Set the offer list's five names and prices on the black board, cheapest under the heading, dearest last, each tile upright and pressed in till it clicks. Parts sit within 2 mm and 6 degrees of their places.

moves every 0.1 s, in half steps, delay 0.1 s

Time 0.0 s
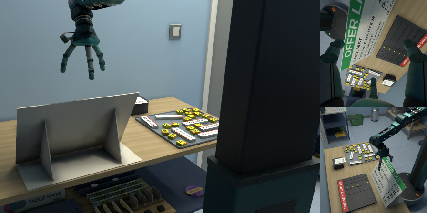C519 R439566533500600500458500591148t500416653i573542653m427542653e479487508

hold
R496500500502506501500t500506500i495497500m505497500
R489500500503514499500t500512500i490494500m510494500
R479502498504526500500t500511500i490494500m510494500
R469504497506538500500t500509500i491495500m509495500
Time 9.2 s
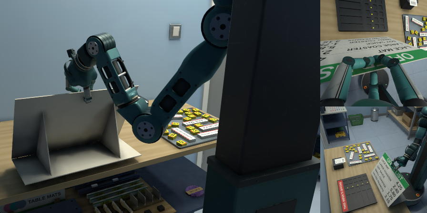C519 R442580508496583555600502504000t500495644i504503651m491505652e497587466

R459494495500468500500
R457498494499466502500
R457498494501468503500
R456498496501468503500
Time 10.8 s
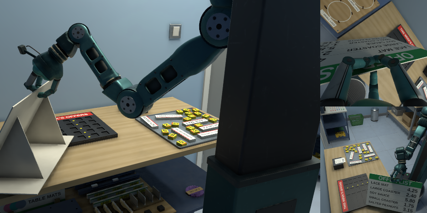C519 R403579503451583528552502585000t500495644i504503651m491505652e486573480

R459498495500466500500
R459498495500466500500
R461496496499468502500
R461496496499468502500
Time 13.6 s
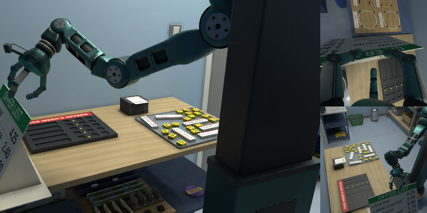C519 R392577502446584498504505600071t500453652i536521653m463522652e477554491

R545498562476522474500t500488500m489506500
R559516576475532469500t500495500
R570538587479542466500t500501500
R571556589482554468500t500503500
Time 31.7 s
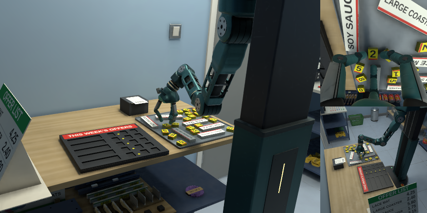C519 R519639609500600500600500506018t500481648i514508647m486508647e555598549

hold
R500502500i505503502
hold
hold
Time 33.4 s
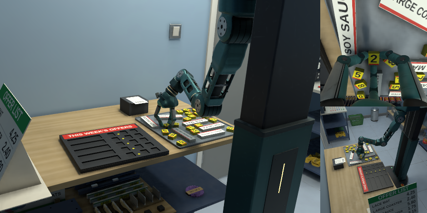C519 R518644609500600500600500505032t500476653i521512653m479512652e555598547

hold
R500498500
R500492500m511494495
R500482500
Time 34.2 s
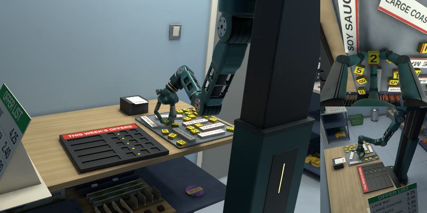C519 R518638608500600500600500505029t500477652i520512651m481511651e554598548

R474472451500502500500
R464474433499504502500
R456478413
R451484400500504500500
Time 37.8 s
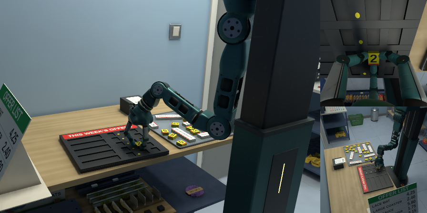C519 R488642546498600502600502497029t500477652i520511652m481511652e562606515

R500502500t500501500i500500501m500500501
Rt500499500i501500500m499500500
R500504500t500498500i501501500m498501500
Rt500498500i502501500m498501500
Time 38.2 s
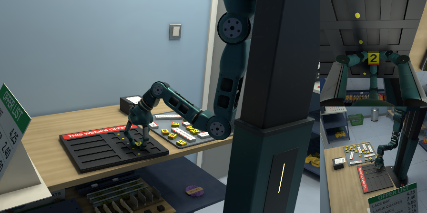C519 R488642546498600502600502497032t500475652i521512652m480512652e562606515

R500502500t500498499i502501499m497502500
R500498500t500498500i503502500m496502501
R500492500i503502500m496502501
R500484500t500499500i501501500m497502500
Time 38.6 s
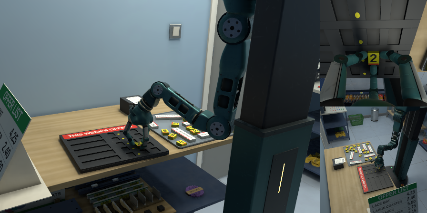C519 R489641546498600502600502497038t500473652i524514652m477513652e562606515

R500482500t500499500m498501500
R500484500t500499500i501500500
R500486500
R502486505498502499500
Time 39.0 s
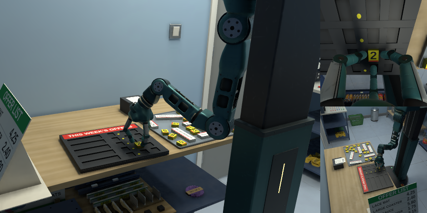C519 R489638546498600502600502497040t500472652i525514652m475514652e561606515

R507484515499504497500i501500501
R515482529499506497500t500499501
R526482544499508497500
R537482561499512497500t500499500
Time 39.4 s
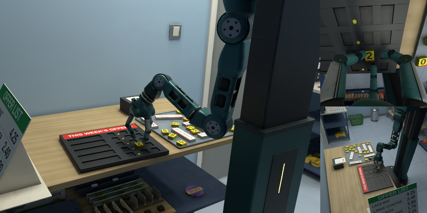C519 R492634552499600501600501493042t500471653i526515653m475514652e559606517

R546482575499514497500
R553488587499516497500
R556498594500518500500
R553506591500518500500
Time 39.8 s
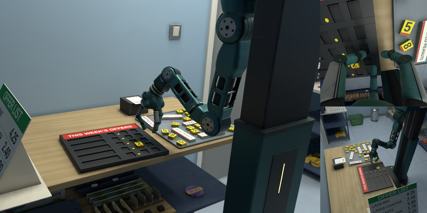C519 R503632570500600500598500481042t500470652i526515653m475514652e558605522

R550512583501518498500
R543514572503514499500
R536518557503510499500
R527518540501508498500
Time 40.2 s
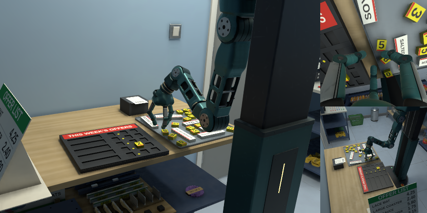C519 R513635586500600500595500470042t500470652i526515653m475514652e558605527

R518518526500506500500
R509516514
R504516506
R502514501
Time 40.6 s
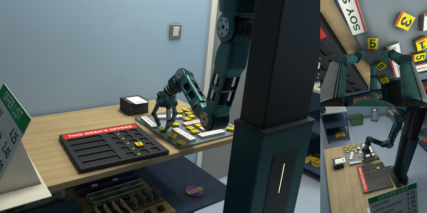C519 R516639590500600500595500468042t500470652i526515653m475514652e558604528

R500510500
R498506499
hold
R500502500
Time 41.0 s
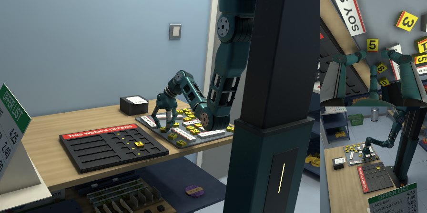C519 R516640590500600500595500468042t500470652i526515653m475514652e559605528

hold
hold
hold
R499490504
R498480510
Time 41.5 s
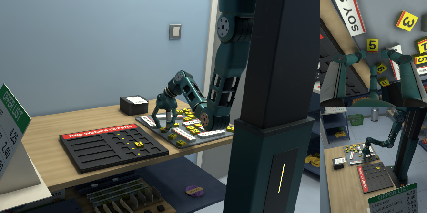C519 R516640590500600500595500468042t500470652i526515653m475514652e558604528

R494480521500502500500
R490484532
R490490531501502498500
R493498523
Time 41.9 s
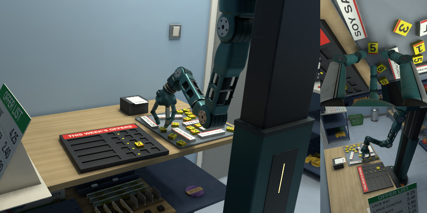C519 R514636595500600500594500467042t500470652i526515653m475514652e556603534

R496512511
R499520504
R501518498
R501512498
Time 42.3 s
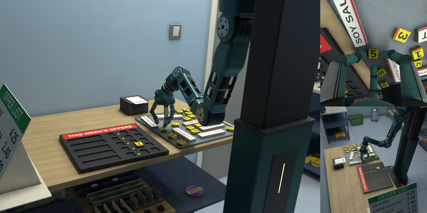C519 R514639597501600500594499466042t500470652i526515653m475514652e556603534

hold
hold
hold
R499512502501502503500
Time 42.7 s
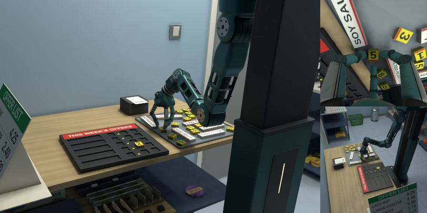C519 R514640597501600500594499466042t500470652i526515653m475514652e556603534

R497524501
R500524500499500502500
R500516500
R500508500
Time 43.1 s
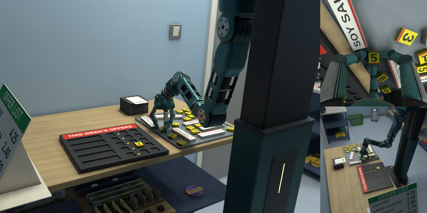C519 R514644597499600500594501466042t500470652i526515653m475514652e556603533

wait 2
R500500500
Rt500502500i497498499m501499500
Rt500508500i492495499m506496500
Rt500504500i498499499m502499500
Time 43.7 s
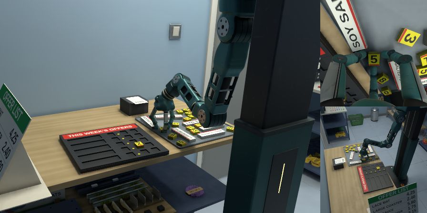C519 R513645597499600500594501466040t500472652i524514652m476514652e557603533

Rt500504498i495497498m505497498
Rt500507497i490494496m510494496
Rt500510496i486492494m513493494
hold
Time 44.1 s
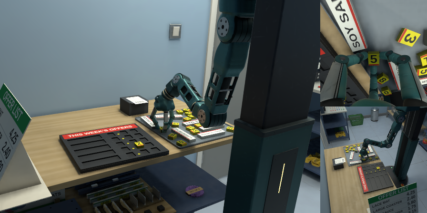C519 R513645597499600500594501466029t500476651i520511651m481511651e557603533

R500494500m507496497
R500486500
R500478500
R499470497i488492495
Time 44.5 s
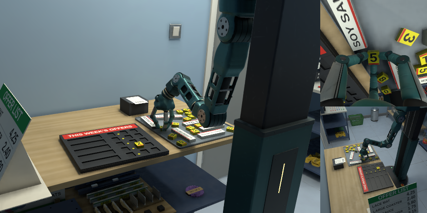C519 R514643597499600500594501466027t500477651i519511651m483510650e556603533

R496466488500498500500i489492495
R492466476498494499500i489492495
R484468453499490497500t500507497i491493495m504498498
R475472431501486498500t500505498i493494497m501499500
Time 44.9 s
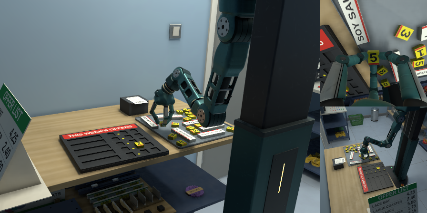C519 R512636594500600500595500469027t500477651i519511651m483510650e556603532

R469482407500482500500i493493496
R465488390500478500500t500506498i492493496m503498499
R466498388498476499500t500507497i491492495m505497498
R472508395497478501500t500509496i490491494m506496497
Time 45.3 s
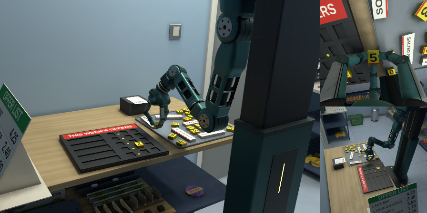C519 R505632573500600501598500483028t500476651i519511651m482510651e558605522

R476516412497480501500i489490494m506496497
R482520431498484499500i490490494
R486518452499490502500t500507497i492491495m503498498
R491516469499494502500t500506498i494492496m501499500
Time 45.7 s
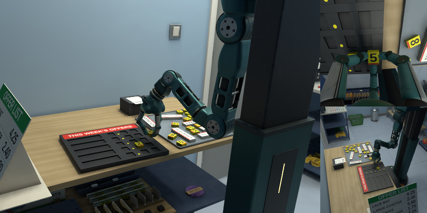C519 R500635555501600500600499496027t500476651i519511651m483510650e563606515

R496516483i494492496m501499500
R500516496i493492496m501499500
R500514500i493492496
R500510500i493492496
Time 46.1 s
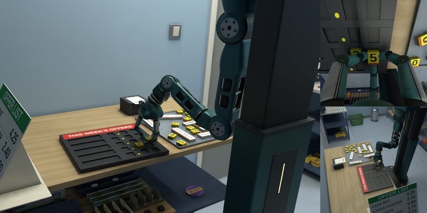C519 R499639552500600500600500498028t500476651i519511651m482510651e565606514

R500506500i494492496
Ri494492496
Ri494491496m501499499
Ri493491496
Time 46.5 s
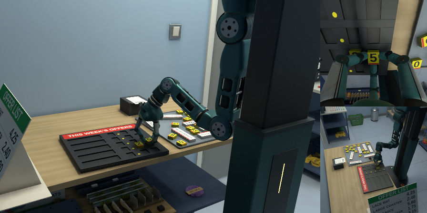C519 R499640552500600500600500498028t500476651i519511651m482510651e565606513

Ri494491496
Ri494491497m501499500
R500500500i493491496m500499500
R503504499502502505500i493491496m500499500
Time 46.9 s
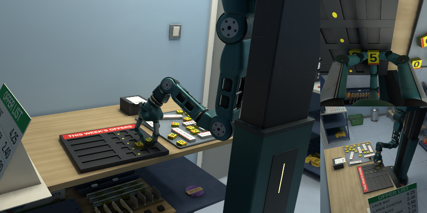C519 R499640552500600500600500498028t500476651i519511651m482511651e565606513

R503508497505506508500i493491496m501498500
R503508499505506508500i493491496m501498500
R502506501i493491496m501498499
R500506500500500500500i493491496m500498499
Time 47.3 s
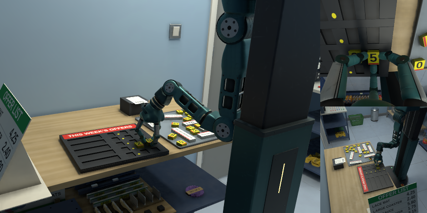C519 R499641552495600503600505495028t500476651i519511651m482511651e569606510

R500506500t501507497i493491496m500498499
Ri493491496m500498500
Ri493491496m500498500
Ri493491496m500498500
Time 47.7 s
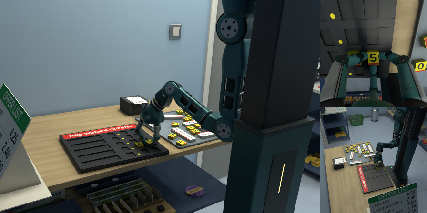C519 R499642552495600503600505495028t500476651i519511651m482511651e569606510

Ri493491496m500498500
Rt500505498i495493497m500499500
R500502500t500502499i498498499
Rt500499500i501500500m499500500
R500504500t500499500i501501500m499501500
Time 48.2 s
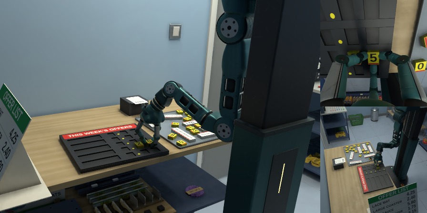C519 R499642552495600503600505495029t500476651i520512651m482511651e569606510

Rt500498500i501501500m497501500
Rt500498500i502501500
R500500500m496502501
R500494500
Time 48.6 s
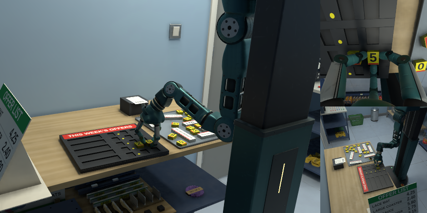C519 R499642552495600503600505495032t500473652i521512651m481511650e569606510

R500488500m496502501
R500482500i502501501m497502501
R500482500t500499501i502501501
R500484500i502501501m498501501
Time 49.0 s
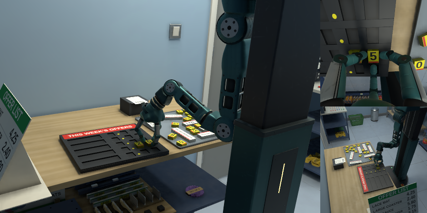C519 R500639552495600503600505495037t500473652i523513652m477513652e568606511

R502486501t500499501i502501501
R511484504497498497500t500499500
R525480512496494494500
R549480517496490494500
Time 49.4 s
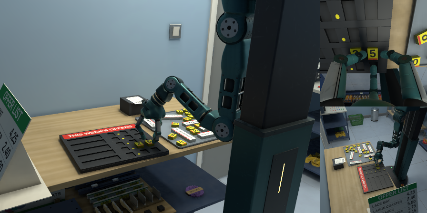C519 R501636552497600502600503496040t500471652i525514653m476514652e567606512

R571484521498486495500
R589492525500482496500
R598500529499480497500
R589510525498482499500
